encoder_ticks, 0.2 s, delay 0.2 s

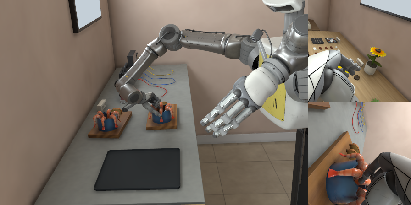R joints 89 59 -128 71 -82 102 -70, 478 -496 88, -65 1 -76, -20 -97 16, 39, tips 12 12 134, 16 86 136, 7 47 78, -11 43 69. L joints 89 128 -65 133 -100 59 -63, 461 414 446, 65 -39 -65, -49 -87 3, 104, tips 9 10 133, 25 -112 135, 6 -113 135, -11 -113 131. Torso joints 713. Camera 675 1113 756, -10 -93 -36, -99 13 -7
3058,2721,591,2857,1118,3208,1257,39,12,12,134,16,86,136,7,47,78,-11,43,69,3063,3506,1307,3565,912,2716,1326,104,9,10,133,25,-112,135,6,-113,135,-11,-113,131,713

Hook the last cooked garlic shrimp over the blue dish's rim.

3062,2723,591,2861,1118,3211,1258,36,12,15,134,17,87,136,7,47,80,-11,43,71,3063,3507,1307,3565,912,2715,1326,104,9,10,133,25,-112,135,6,-113,135,-11,-113,131,713
